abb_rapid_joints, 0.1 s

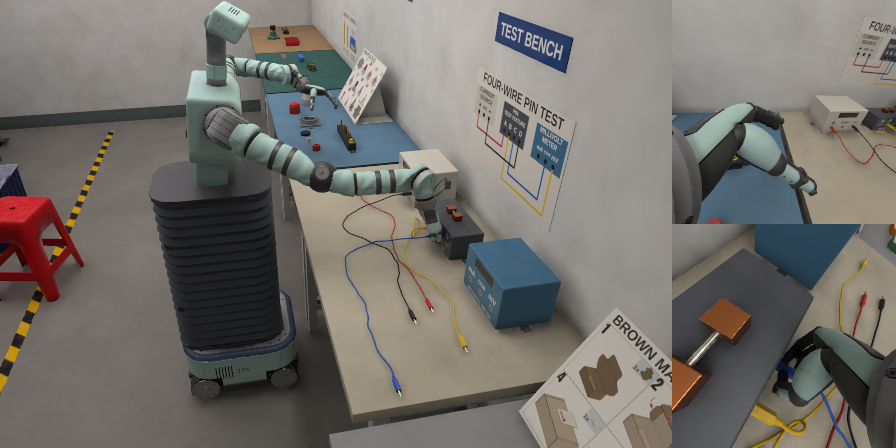R joints 60 38 -14 37 57 -96 124, 648 -438 852, 26 39 -88, -5 -91 -42, 0, tips 11 30 89, 16 46 92, 6 38 53. L joints -3 89 8 132 90 -33 80, 420 247 1055, 12 -78 -61, -99 -15 0, 81, tips 13 10 103, 18 -89 104, 3 -90 105. Torso joints 250. Base. Camera 110 -1675 1709, 15 84 -52, 98 -19 -1
T_ROB_R: MoveAbsJ [59.8,37.8,-13.8,37.3,56.7,-95.8,124.0], vmax, fine, tool0;
T_ROB_R: g_MoveTo 0.0;
T_ROB_R: Set_thumb [10.8,29.5,89.1];
T_ROB_R: Set_index [15.5,46.3,91.8];
T_ROB_R: Set_middle [5.7,37.5,52.5];
T_ROB_L: MoveAbsJ [-3.4,88.7,7.9,132.0,90.1,-33.4,80.5], vmax, fine, tool0;
T_ROB_L: g_MoveTo 80.6;
T_ROB_L: Set_thumb [12.8,10.3,103.3];
T_ROB_L: Set_index [17.8,-89.0,104.3];
T_ROB_L: Set_middle [3.4,-89.5,105.3];
Set_torso [249.9];
Set_base [0.0,0.0,0.0];

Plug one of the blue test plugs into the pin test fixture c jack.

T_ROB_R: MoveAbsJ [62.0,37.1,-14.4,33.6,55.8,-93.7,122.4], vmax, fine, tool0;
T_ROB_R: g_MoveTo 0.6;
T_ROB_R: Set_thumb [17.8,51.5,75.1];
T_ROB_R: Set_index [21.5,24.3,73.8];
T_ROB_L: MoveAbsJ [-3.0,88.7,7.4,131.8,90.2,-33.3,80.4], vmax, fine, tool0;
T_ROB_L: Set_thumb [12.7,10.2,103.3];
T_ROB_L: Set_middle [3.4,-89.4,105.3];
